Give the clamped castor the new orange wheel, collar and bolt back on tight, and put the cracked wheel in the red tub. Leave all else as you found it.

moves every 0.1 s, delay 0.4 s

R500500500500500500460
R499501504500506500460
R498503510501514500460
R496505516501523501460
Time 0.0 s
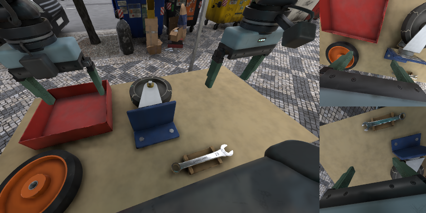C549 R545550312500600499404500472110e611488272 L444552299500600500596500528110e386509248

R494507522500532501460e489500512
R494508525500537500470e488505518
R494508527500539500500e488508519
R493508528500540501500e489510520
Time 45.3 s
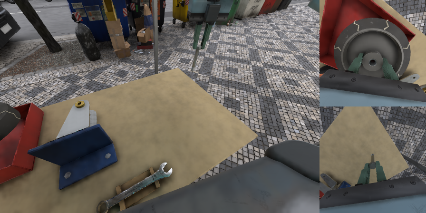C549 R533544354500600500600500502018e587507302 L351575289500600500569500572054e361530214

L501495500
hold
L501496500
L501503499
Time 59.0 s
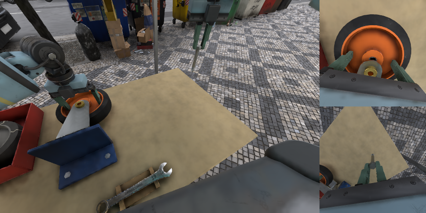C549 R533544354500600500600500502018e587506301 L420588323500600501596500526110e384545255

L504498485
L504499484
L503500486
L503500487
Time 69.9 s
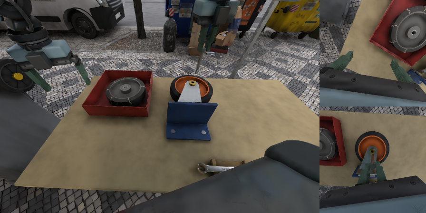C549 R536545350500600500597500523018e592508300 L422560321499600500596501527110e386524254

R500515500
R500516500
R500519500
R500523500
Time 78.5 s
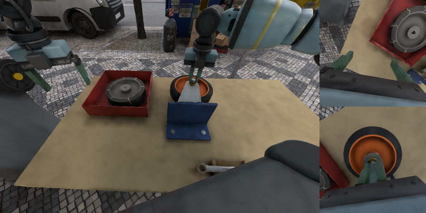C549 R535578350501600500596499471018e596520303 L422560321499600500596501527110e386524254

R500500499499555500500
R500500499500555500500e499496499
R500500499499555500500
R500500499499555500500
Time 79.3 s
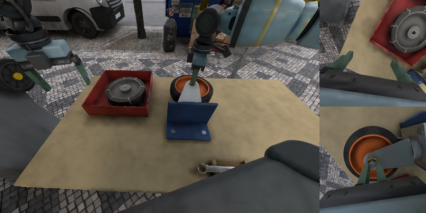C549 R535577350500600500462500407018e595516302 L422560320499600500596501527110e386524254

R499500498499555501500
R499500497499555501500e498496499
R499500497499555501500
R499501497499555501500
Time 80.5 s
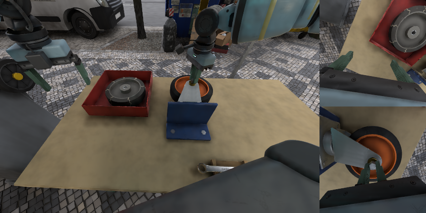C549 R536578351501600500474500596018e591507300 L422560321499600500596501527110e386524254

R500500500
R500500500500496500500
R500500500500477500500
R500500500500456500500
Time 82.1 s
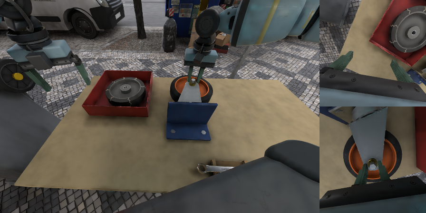C549 R535578350500600500400500505029e594513301 L422560321499600500596501527110e386524254

R500500500501445500500
R500500500501445499500e501507502
R500500500500445499500
R500500500500446500500
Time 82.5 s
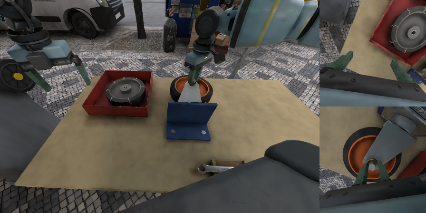C549 R535578350500600500429500429029e595516302 L422560321499600500596501527110e386524254

R500500500500445500500
R500500500501445500500
R500500500501446500500e502507501
R500500500500445499500
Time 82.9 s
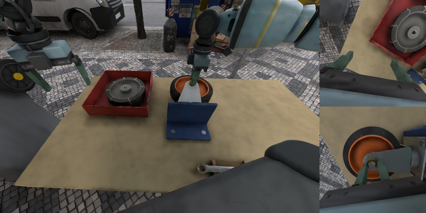C549 R535578350500600500504500400029e595518303 L422560321499600500596501527110e386525254

R501501500500445499500
R500499501501447500500
R500500500501454500500e502507501
R500500500500464500500
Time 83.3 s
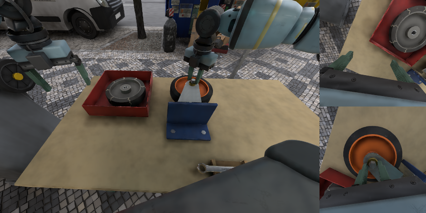C549 R535578350500600500576500436029e596520303 L422560321499600500596501527110e386524254

R500501500500480500500
hold
hold
R500500500500500500471
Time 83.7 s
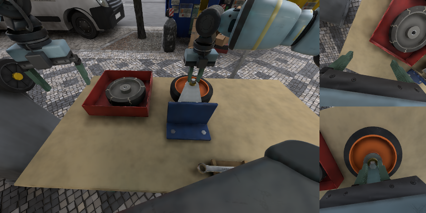C549 R535578350500600500600500508029e596522303 L422560321499600500596501527110e386524254

hold
hold
hold
hold
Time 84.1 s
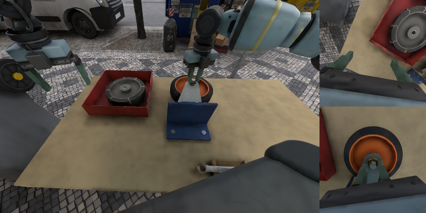C549 R535578350500600500597500525029e597522303 L422560321499600500596501527110e386524254

hold
R499500500500523500500
R499500500499546500500
R499500500499554501500
R499500500500555501500e500496499
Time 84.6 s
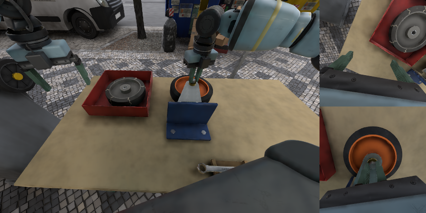C549 R535578350500600500597500525018e596522303 L422560321499600500596501527110e386524254

R500500500500555500500
R500500500499555501500
R500500500500555501500e501498499
R500500500500555500500
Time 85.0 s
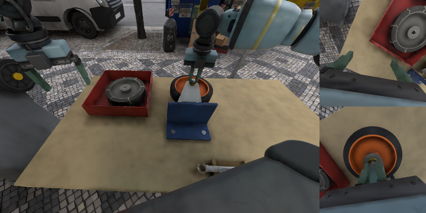C549 R535578350500600500596500471018e596520303 L422560321499600500596501527110e386524254

R500500499499555500500
R500500499499555501500
R500500499499554501500e500497499
R500500499499555500500
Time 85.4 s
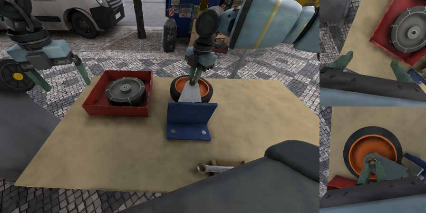C549 R535578350500600500543500410018e596519303 L422560321499600500596501527110e386524254

R500500498499555500500
R500500498499555501500
R500500498499554501500e499496499
R500500498499554501500
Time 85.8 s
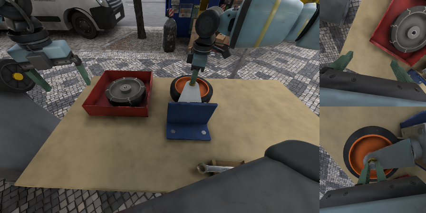C549 R535578351500600500463500407018e595517302 L422560321499600500596501527110e386524254

R499500498499555501500
R499500498499555501500
R499500498499555501500e498495499
R499500498499555501500
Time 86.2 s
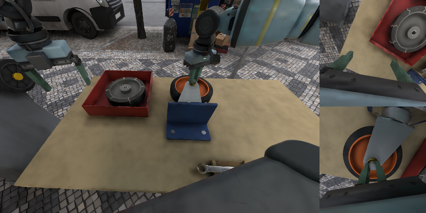C549 R535578351500600501406501465018e594514302 L422560321499600500596501527110e386524254

R499500498499555501500
R498500498499555501500
R498500498499555501500
R498500498499553501500e498495498
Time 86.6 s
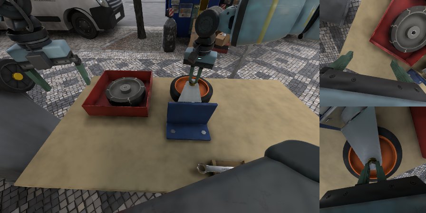C549 R535578351501600501411500546018e593511301 L422560321499600500596501527110e386524254

R498500498500545501500
R498500498500535501511
R498500499500520501500
hold
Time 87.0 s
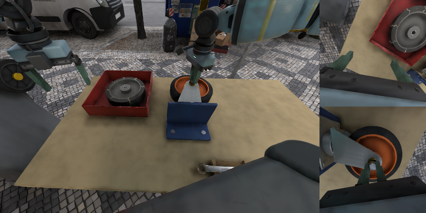C549 R536578351501600500474500597018e591507300 L422560321499600500596501527110e386524254

hold
R500500500500496500500
R500500500500477500500
R500500500500456500500
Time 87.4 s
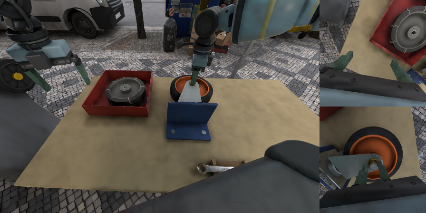C549 R535578350501600500526500597029e590505299 L422560321499600500596501527110e386524254

R500500500500447500500
R500500500500446500500
R500500500500445500500
R500500500501445499500e504510503
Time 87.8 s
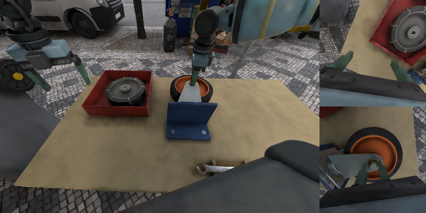C549 R535578350500600500512500599029e591506300 L422560321499600500596501527110e386524254

R500501500501445499500
R501500500500445500500
R501500500500445500500
R500500500500446500500
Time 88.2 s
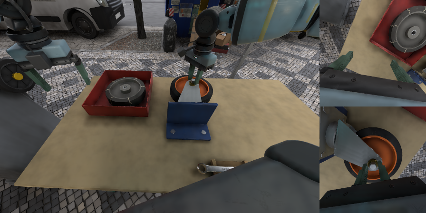C549 R535578350500600500436500577029e592509300 L422560321499600500596501527110e386524254

R500500500500445499500e502508502
R500500500501445499500
R500500500500445500500
R500500500500445500500
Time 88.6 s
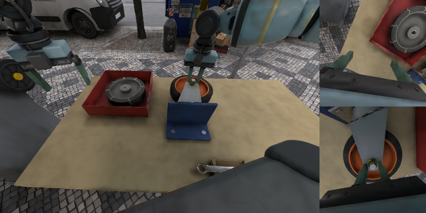C549 R535578350500600500400500505029e594513301 L422560321499600500596501527110e386524254

R500500500501446500500
R500500500501445500500e502508502
R500500500500445499500
R500500500500446499500
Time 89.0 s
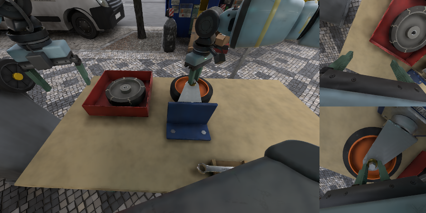C549 R535578350500600500429500429029e595516302 L422560321499600500596501527110e386524254

R499500500500446500500
R500500500501445500500e502506501
R500500500501445500500
R501501500500445500500
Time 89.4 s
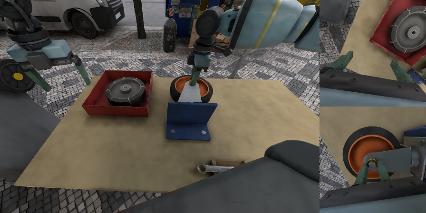C549 R535578350500600500505500400029e596518303 L422560321499600500596501527110e386524254

R500500500500445500500
R500500500501447500500e501505501
R500500500501454500500
R500500500500465500500
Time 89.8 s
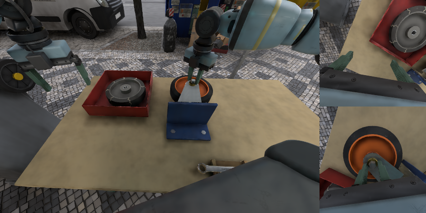C549 R535579350500600500577500436029e596520303 L422560321499600500596501527110e386524254

R500500500500480499500
R500500500
hold
R500500500500500500471
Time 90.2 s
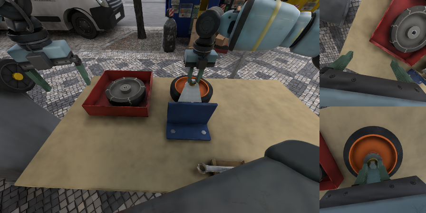C549 R535579350500600500600500508029e596522303 L422560321499600500596501527110e386524254

hold
hold
hold
hold
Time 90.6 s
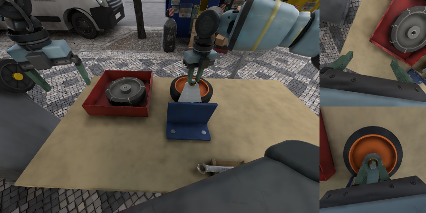C549 R535578350501600500597499525029e596522303 L422560321499600500596501527110e386524254

hold
R499500500500524501500e501502500
R499500500500547501500
R499500500500554501500
R499500500500554501500
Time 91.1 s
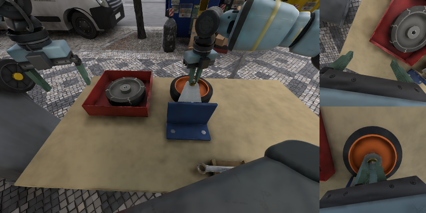C549 R535579350501600500597499526018e596522303 L422560321499600500596501527110e386524254

R500500500500555501500e500499500
R500500500500555501500
R500500500499555501500
R500500500499555501500
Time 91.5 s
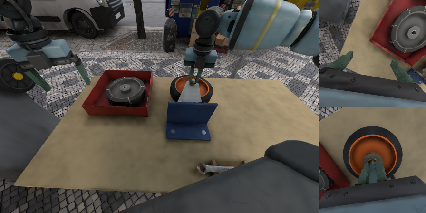C549 R535578350500600500596500471018e596521303 L422560321499600500596501527110e386524254

R500500499499555500500
R500500499499555500500e499496499
R500500499499554500500
R500500499499555500500
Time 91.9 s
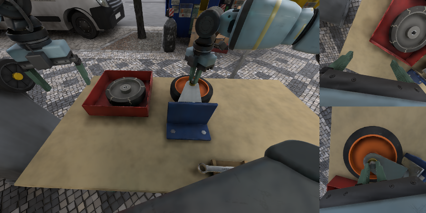C549 R535578350500600500543500410018e596519303 L422560321499600500596501527110e386524254

R500500498499555500500e500495498
R500500498499554501500
R500500498499554501500
R500500498499555501500
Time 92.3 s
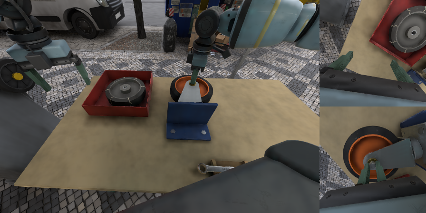C549 R535578351500600500463500407018e595517302 L422560321499600500596501527110e386524254

R500500497499555501500e499496499
R499500497499555501500
R499500497499555501500
R499500497499554501500
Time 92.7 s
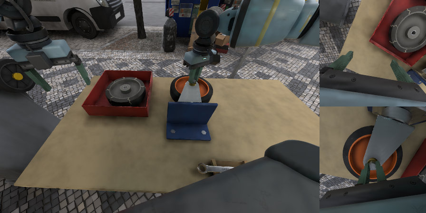C549 R535579351500600501406501465018e594514302 L422560321499600500596501527110e386524254

R498500497499554501500e498495499
R498500498499555501500
R498500498499555501500
R498500498499553501500
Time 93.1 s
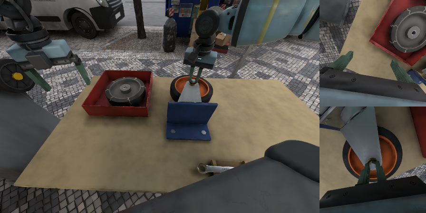C549 R535578351501600501411500546018e593511301 L422560320499600500596501527110e386524254

R498500498499545501500
R498500498500535501511
R498500499500520501500
R498500499
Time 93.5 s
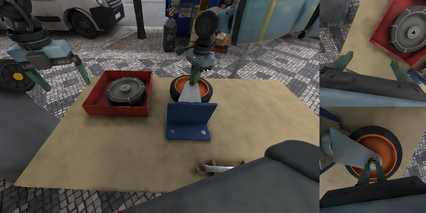C549 R536579351501600500474500597018e592508300 L422560321499600500596501527110e386524254

hold
R500500500500496500500
R500500500500477500500
R500500500500456500500e506511503
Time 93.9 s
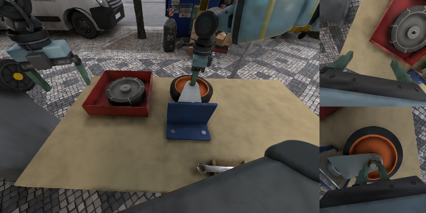C549 R535579350501600500526500597029e590505300 L422560321499600500596501527110e386524254

R500500500500447500500
R501501500500445500500
R500500500500445500500
R500500500501445499500
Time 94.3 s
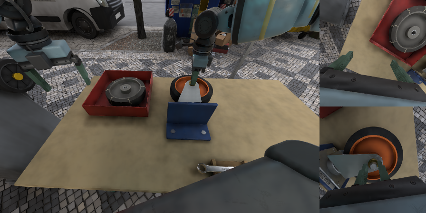C549 R535579350500600500513500599029e591506300 L422560321499600500596501527110e386524254

R500500501501445500500
R500501500500445500500e504510502
R500500500500446499500
R500500500500446499500
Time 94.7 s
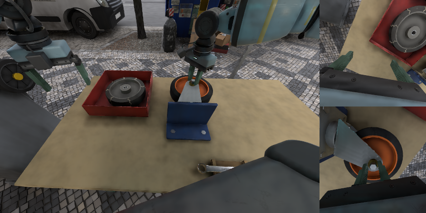C549 R535579350500600500436500577029e593510301 L422560321499600500596501527110e386524254

R500499500500445500500
R500500500500445500500
R500500500501445500500e504508501
R500500500501445500500
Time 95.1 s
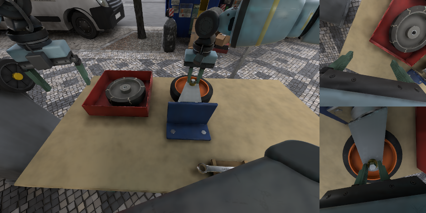C549 R535579350500600500400500505029e594513302 L422560321499600500596501527110e386524254

R501500500500445499500
R500500500500445499500
R499500500500446500500e501507502
R500500500500446500500
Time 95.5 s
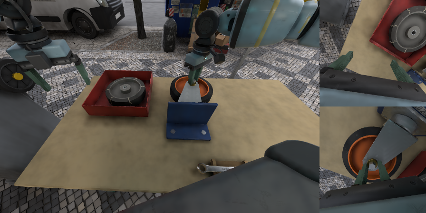C549 R535579350500600500429500429029e595516302 L422560321499600500596501527110e386524254

R500501500501445500500
R500500500501445500500
R500500500500445500500e501506501
R500500500500445499500
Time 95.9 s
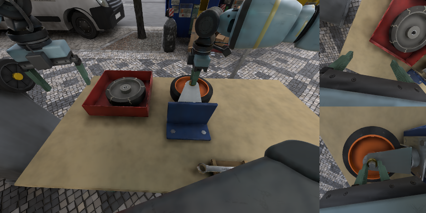C549 R535579350500600500504500400029e595518303 L422560321499600500596501527110e386524254

R501500500501445500500
R500499500501447500500
R500500500500455500500e501506501
R499500500500464500500
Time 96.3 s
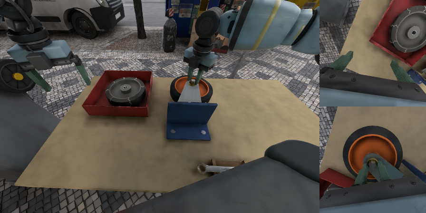C549 R535579350500600500577500436029e596520303 L422560321499600500596501527110e386524254

R500501501500480500500
hold
R500500500
R500500500500500500471
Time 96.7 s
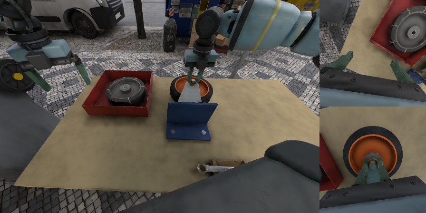C549 R535578350500600500600500507029e596522303 L422560321499600500596501527110e386524254

hold
hold
hold
hold
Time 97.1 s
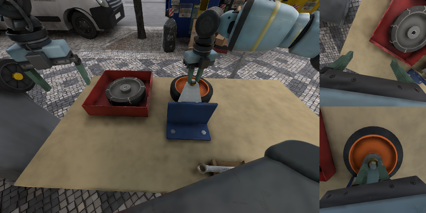C549 R535579350500600500597500525029e596523304 L422560321499600500596501527110e386524254

hold
R499500499500523500500
R499500499500546500500
R499500499500554500500e499497500
R499500499500555500500
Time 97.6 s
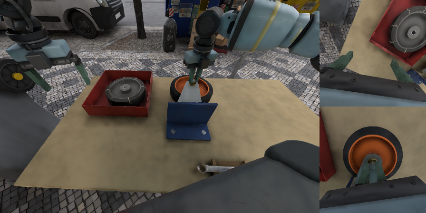C549 R535579350500600500597500525018e596522303 L422560321499600500596501527110e386524254

R499500499500555501500
R499500499499555501500
R500500499499556501500e499498500
R500500499499556501500
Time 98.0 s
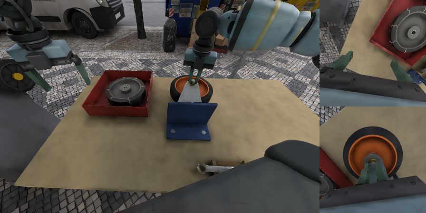C549 R535579350500600500592500462018e596522303 L422560321499600500596501527110e386525254

R500500499499555501500
R500500499499555500500
R500500499499555500500e499496499
R500500499499555500500
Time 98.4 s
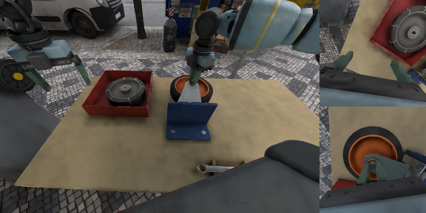C549 R535579350500600500534500406018e596519303 L422560321499600500596501527110e386524254

R500500499499555501500
R500500498499555501500
R500500498499555501500e499496499
R499500498499555500500
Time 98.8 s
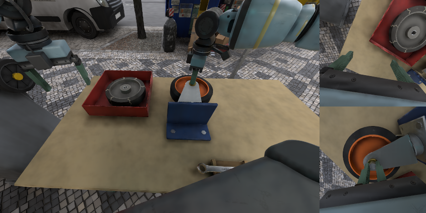C549 R535579351501600500453501411018e595517302 L422560321499600500596501527110e386524254

R499500498499555501500
R499500498499555501500e500495498
R499500498499554501500
R499500498499553501500
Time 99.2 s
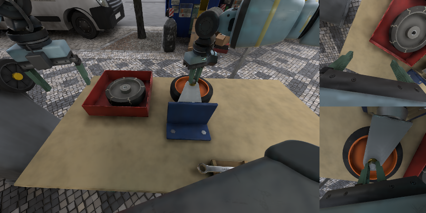C549 R535579351500600501403501475018e595514302 L422560321499600500596501527110e386524254

R499500498499545501500
R499500498499535501500
R499500498499520501500
R499500499500508500500
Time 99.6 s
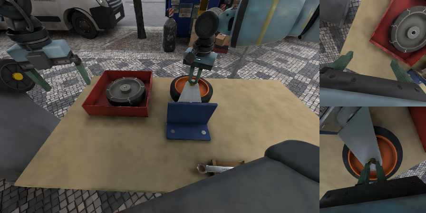C549 R535579351501600501416500554018e593512301 L422560321499600500596501527110e386524254

hold
hold
R500500499500501500515 L506500494500491500460
L513500487500480499460
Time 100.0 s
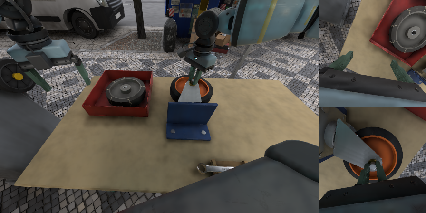C549 R535579350500600500445500584020e593509301 L422560321499600500596501527110e386524254

L520500481500471499460
L524500477500464500461
L527500475500460500500
R500499500499500500526 L527499474500458499500e499493497
